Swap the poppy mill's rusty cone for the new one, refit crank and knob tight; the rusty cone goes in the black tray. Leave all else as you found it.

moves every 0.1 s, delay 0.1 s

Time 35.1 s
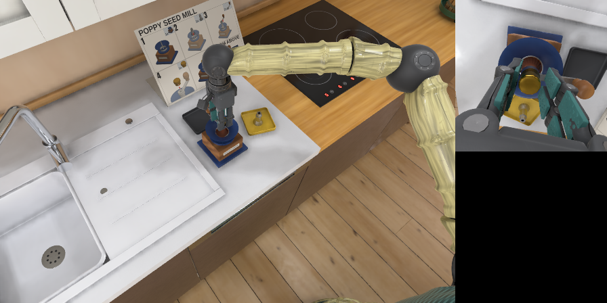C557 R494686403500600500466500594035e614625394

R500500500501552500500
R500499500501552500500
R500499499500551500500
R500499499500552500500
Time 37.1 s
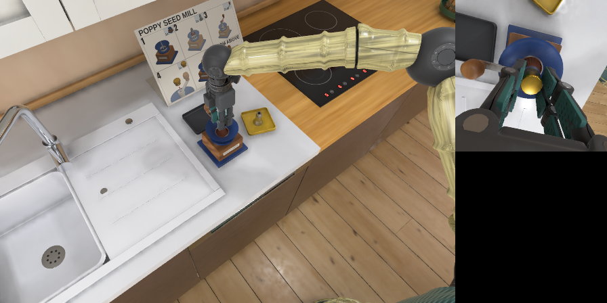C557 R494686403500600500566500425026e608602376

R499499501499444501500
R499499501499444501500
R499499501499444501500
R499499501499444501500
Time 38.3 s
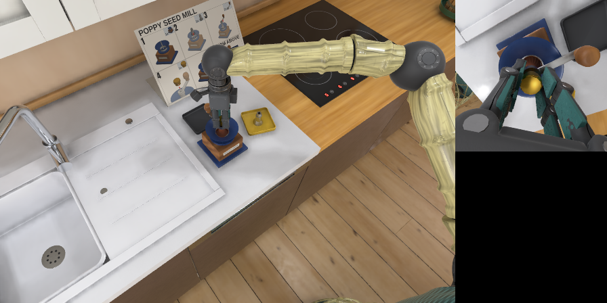C557 R495686403501600501489499599026e614625394

R499498501498447501490
R499498501498447500500
R498498501499447500500
R498498500499446500500
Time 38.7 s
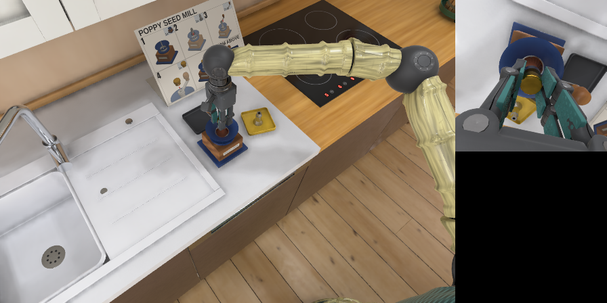C557 R495686403500600500422500562026e615630397

R499498500499446500500
R499498501499447500500
R499498501499447500500
R498498501499447501500
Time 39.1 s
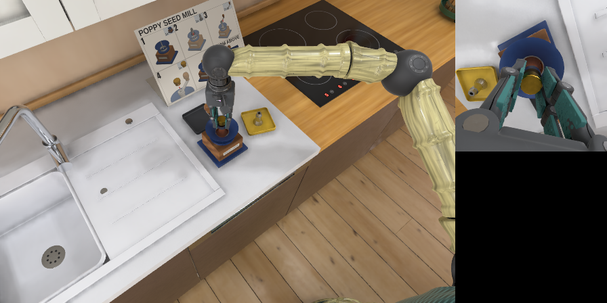C557 R495686403500600500400500498026e615634398

R498498500499447501500
R498498500499447501500
R498498500499456501500
R499498501499477501500
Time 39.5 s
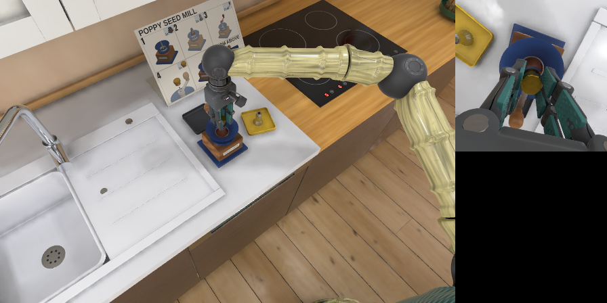C557 R495686403501600500431501428026e614638400

hold
hold
R498498500499501501515
R498498500500506501509e500495498
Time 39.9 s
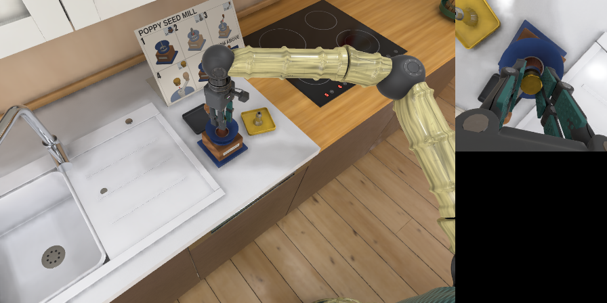C557 R495686403501600500446501416026e614639400

R499498500500524501500e501481493
R500499500500542500500
R500498499500550500500
R500500500501552500500
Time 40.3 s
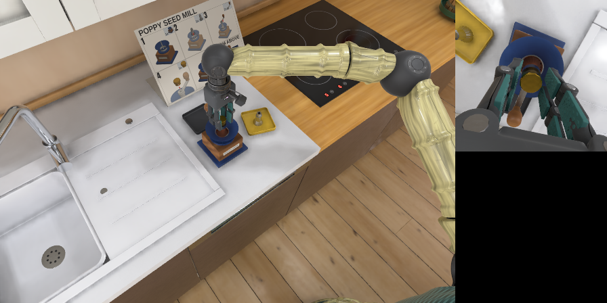C557 R494686403500600500415500447035e614632398

R501500501501552500500
R501499499501552500500
R500499499501552500500
R499499499501552500500
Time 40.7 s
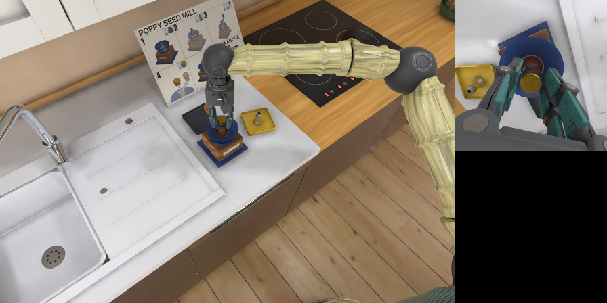C557 R494686403500600500403500523035e615627395

R500500500501552500500e499485492
R500499500501552500500
R500499499500552500500
R500499499500552500500
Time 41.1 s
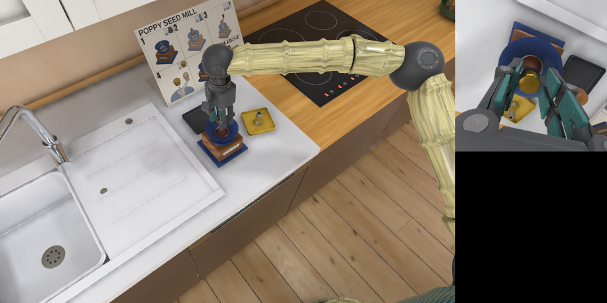C557 R494686403500600500448500585035e614621392

R500500500501552500500
R500499500501553500500
R500499499501552500500
R500499499501549499500e498490492
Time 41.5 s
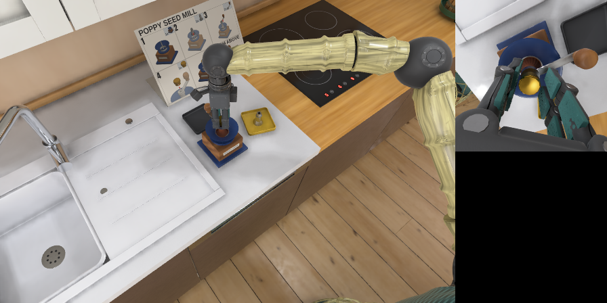C557 R494686403500600500515500599035e613617389

R500499499501547499500
R500500500501550500500
R500499500501553500500
R500499499501554500500
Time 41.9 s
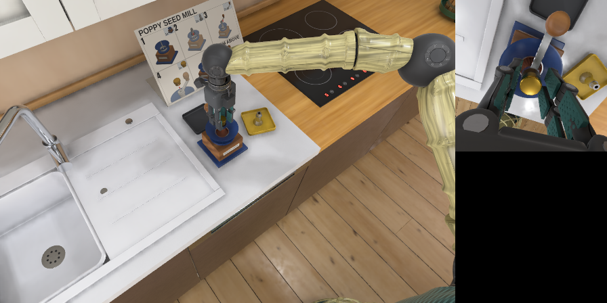C557 R494686404500600500584500554035e612610383

R500499499501554500500
R500499500501554500500
R501499500500555499500
R500499499500555499500e490482479
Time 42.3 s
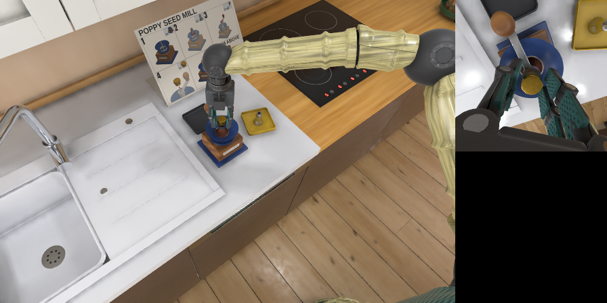C557 R494685403500600500599500485035e610605378

R500500499501554500500
R500499499501554500500
R500499500501551499484
R500499500501530499500
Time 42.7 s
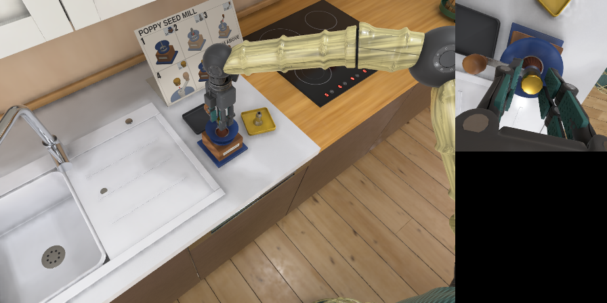C557 R494685403500600500556500417035e606597370

R499500499500504500500
R499500501500476501500
R499500501500455501500
R499500501499446500500
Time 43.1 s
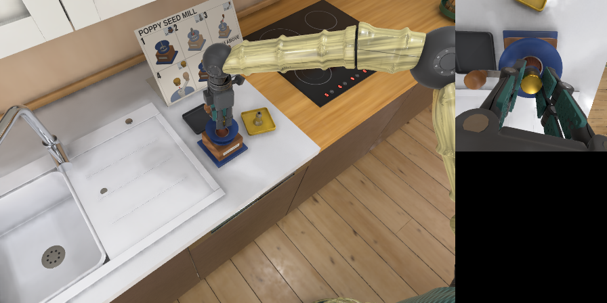C557 R494685403500600500546500411027e605596368

R499500500499444501490e510516520
R499499500499444501500
R499499500499444501500
R499499500499444501500
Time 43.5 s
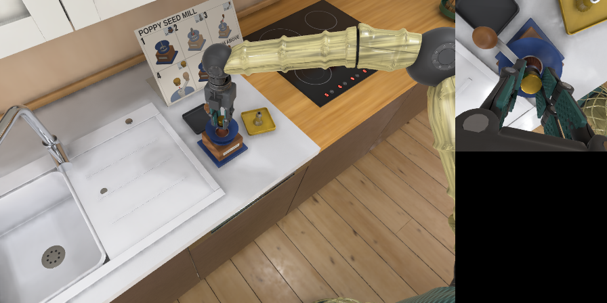C557 R494685403501600501598500482026e610605378

R499499500498444501500
R499499500498444501500
R499499500499444501500
R499499500499444501500
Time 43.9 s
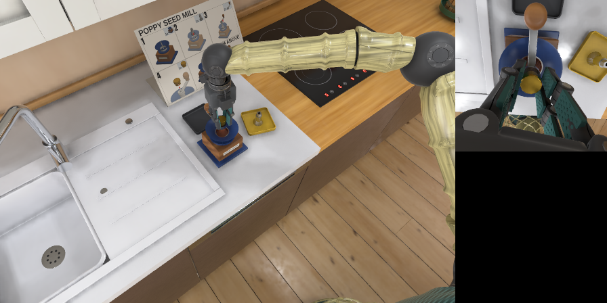C557 R494685403501600500585499552026e612611384

R499499500498444501500
R499499500498445501500
R499499500498447501500
R499499500498447501500
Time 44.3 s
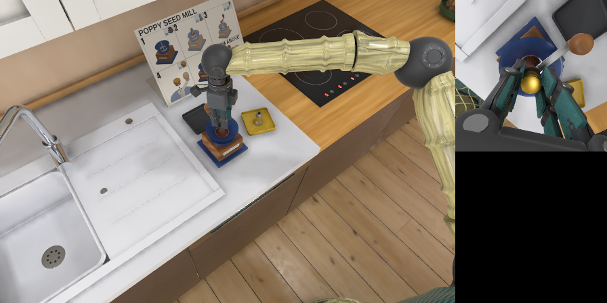C557 R494685403501600501510499600026e614619390

R499499501498447501500
R499499501498447501500
R499499501498447500500
R499499501498447500500
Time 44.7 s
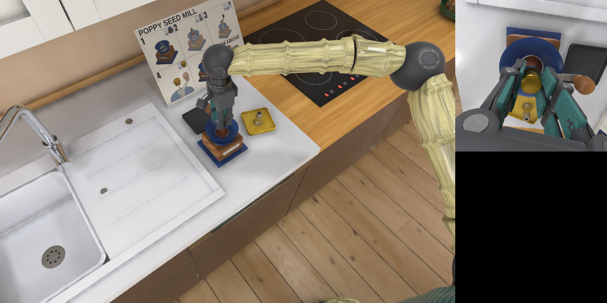C557 R494685403500600501437499577026e615626394

R499499501498447500500
R499499500499447500500
R499499500500447501500
R499499500500447501500
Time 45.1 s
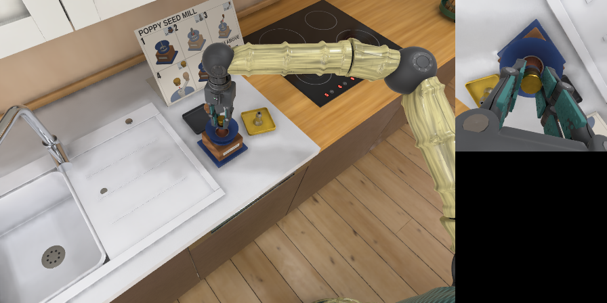C557 R494685403500600499402501519026e615630397

R499499501500447500500
R499499501500447500500
R499499500499447501500
R499498501499455501500
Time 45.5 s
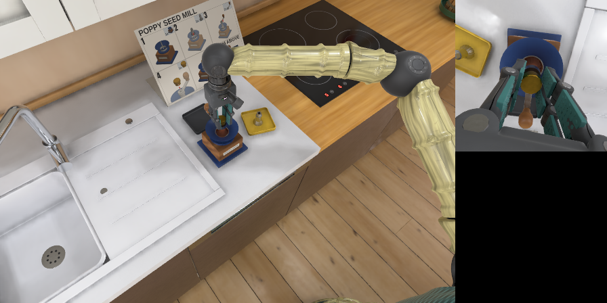C557 R494685403501600500423500436026e615636399

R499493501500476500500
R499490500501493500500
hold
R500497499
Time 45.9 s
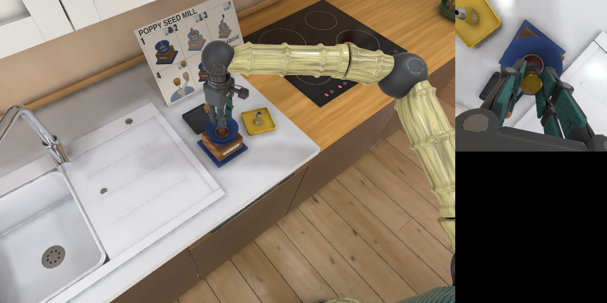C557 R494683403500600500446500416026e614636399

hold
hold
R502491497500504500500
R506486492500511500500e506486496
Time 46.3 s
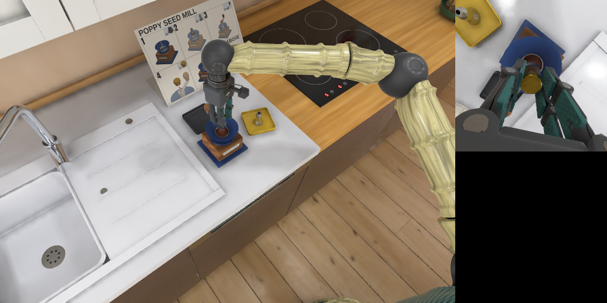C557 R494682403500600500446500416026e614635399

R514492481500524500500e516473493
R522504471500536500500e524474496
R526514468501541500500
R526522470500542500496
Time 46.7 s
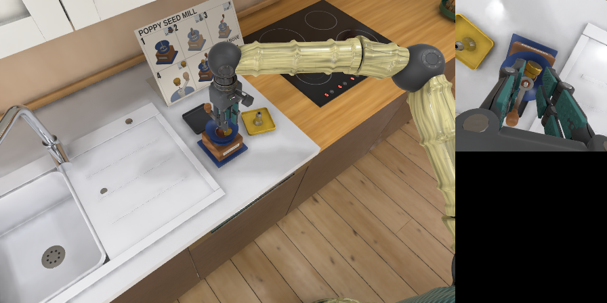C557 R500680396500600500421500439023e621627397

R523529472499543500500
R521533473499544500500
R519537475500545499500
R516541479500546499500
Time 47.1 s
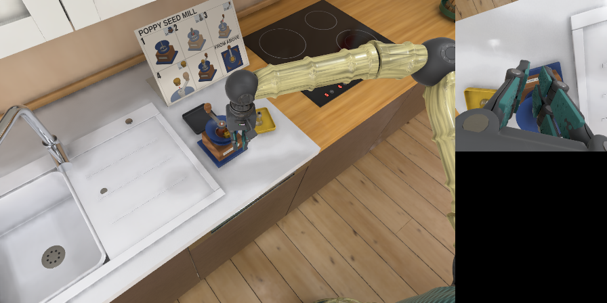C557 R511694382499600500400499507017e630623398

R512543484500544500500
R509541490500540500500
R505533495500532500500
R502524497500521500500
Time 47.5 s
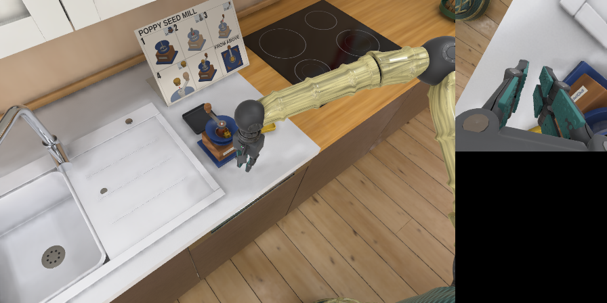C557 R516710377500600500420500560019e630623398

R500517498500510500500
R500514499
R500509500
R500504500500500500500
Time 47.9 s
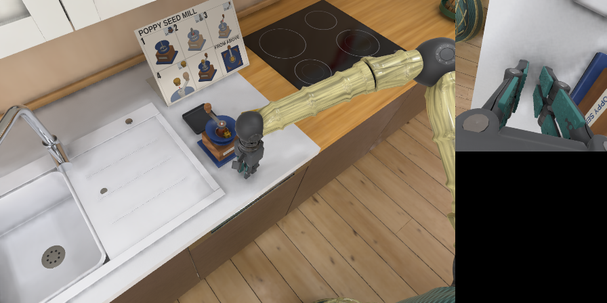C557 R516719376500600500433500575019e628624398

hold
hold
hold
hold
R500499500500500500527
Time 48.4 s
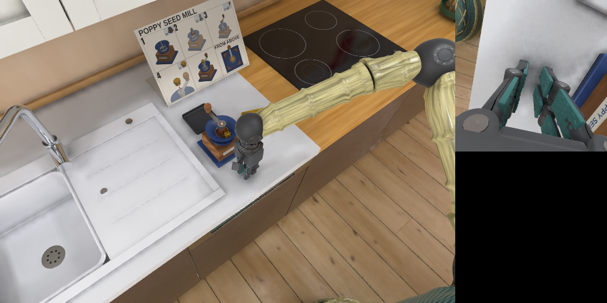C557 R516720376500600500433500575019e628625398

hold
hold
hold
hold
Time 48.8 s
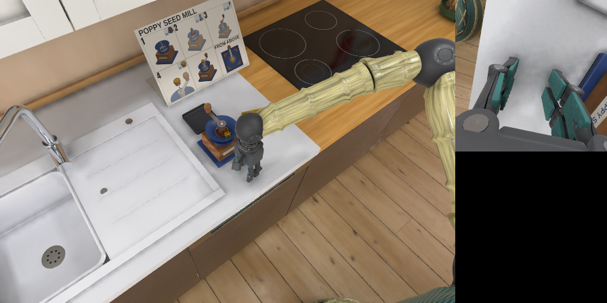C557 R516720376500600500433500575046e628625398

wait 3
R500491499
R500481500500502500500
R499470500500513500500
R498464501500525500500
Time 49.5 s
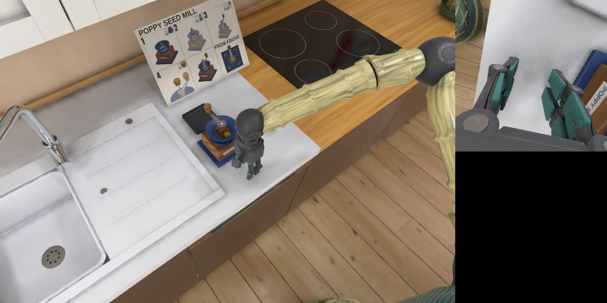C557 R516715376500600500436500577046e629623397

R495458505500534500500
R491455511501540500500
R486456517501542499500
R481461523501542499500
